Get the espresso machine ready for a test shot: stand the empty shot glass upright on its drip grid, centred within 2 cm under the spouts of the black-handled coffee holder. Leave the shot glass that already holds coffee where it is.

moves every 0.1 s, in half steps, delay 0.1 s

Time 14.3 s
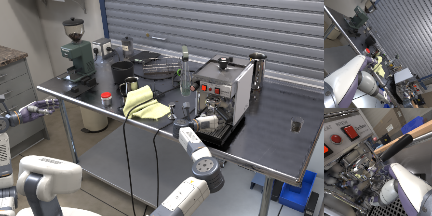C531 R556698558534525591594492466072t515501624i521591626m504586626r487588622l473597606e533685444 L375667538600503509509488401096t515512623i521394624m504394625r487393622l472396602e327739475

Rl499500500
R497500493l500496502
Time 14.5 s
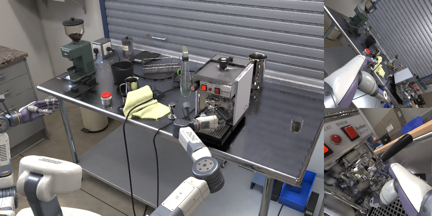C531 R556698558534525591594492466076t515501624i521592626m504591626r487592621l472600605e533685444 L375667538600503509509488401096t515512623i521394624m504394625r487393622l472396602e327739475

R492500482l500494503
R488500471l500496502
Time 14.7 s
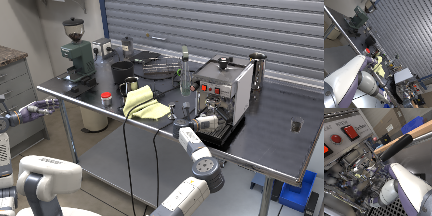C531 R555698557534525591594492466076t515501624i521592626m504592626r487592621l472597606e534685443 L375667538600503509509488401096t515512623i521394624m504394625r487393622l472396602e327739475

R484498461498502500500
R482498455
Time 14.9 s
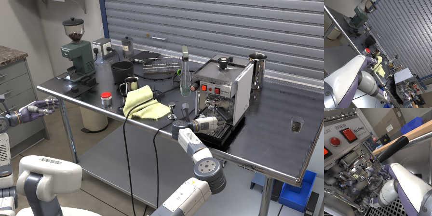C531 R554698555534525591594492466076t515501624i521592626m504592626r487592621l472594607e535685442 L375667538600503509509488401096t515512623i521394624m504394625r487393622l472396602e327739475

R481498450
R478496446
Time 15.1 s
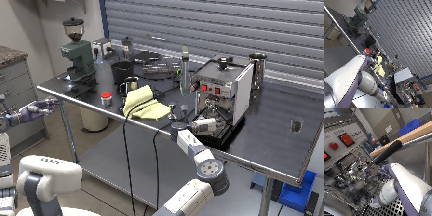C531 R552698549535526590594492466076t515501624i521592626m504592626r487592621l472594607e539684437 L375667538600503509509488401096t515512623i521394624m504394625r487393622l472396602e327739475

R475494439
R472492434
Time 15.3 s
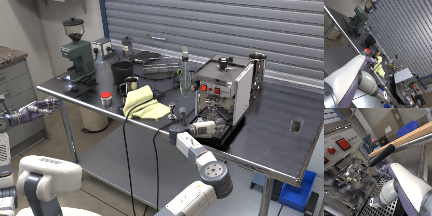C531 R551697545535526590594492466076t515501624i521592626m504592626r487592621l472594607e540684436 L375667538600503509509488401096t515512623i521394624m504394625r487393622l472396602e327739475

R473492430
R476492437
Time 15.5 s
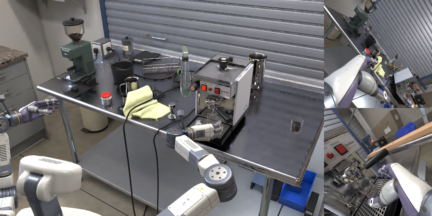C531 R547696537535526590594492466076t515501624i521592626m504592626r487592621l472594607e544684429 L375667538600503509509488401096t515512623i521394624m504394625r487393622l472396602e327739475

R481494450
R487496468
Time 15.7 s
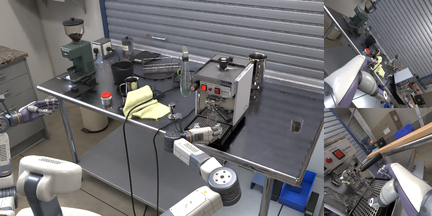C531 R545696530535525590594492466076t515501624i521592626m504592626r487592621l472594607e546684426 L375666538600503509509488401096t515512623i521394624m504394625r487393622l472396602e327739475

R493498486
hold
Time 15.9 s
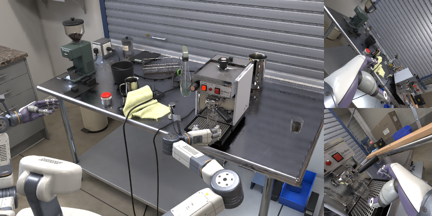C531 R544696527535526590594492466076t515501624i521592626m504592626r487592621l472594607e546684425 L375667538600503509509488401096t515512623i521394624m504394625r487393622l472396602e327739475

hold
hold
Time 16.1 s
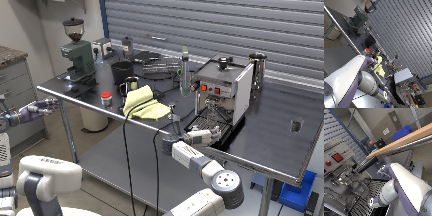C531 R544695527535526590594492466076t515501624i521592626m504592626r487592621l472594607e546684425 L375667538600503509509488401096t515512623i521394624m504394625r487393622l472396602e327739475

hold
hold
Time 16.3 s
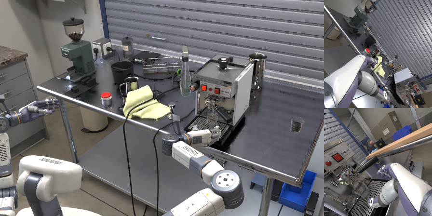C531 R544695528535526590594492466076t515501624i521592626m504592626r487592621l472594607e546684425 L375667538600503509509488401096t515512623i521394624m504394625r487393622l472396602e327739475

hold
hold
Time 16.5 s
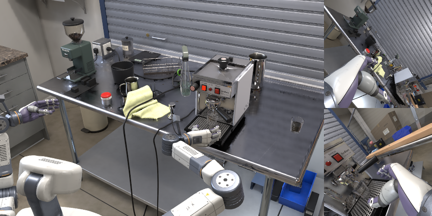C531 R544695528535526590594492466076t515501624i521592626m504592626r487592621l472594607e546684425 L375667538600503509509488401096t515512623i521394624m504394625r487393622l472396602e327739475

hold
hold
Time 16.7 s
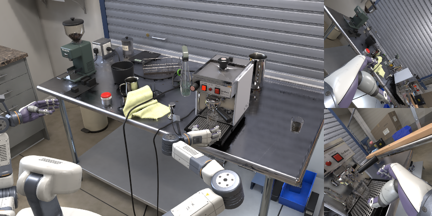C531 R544695528535526590594492466076t515501624i521592626m504592626r487592621l472594607e546684425 L375667538600503509509488401096t515512623i521394624m504394625r487393622l472396602e327739475

done
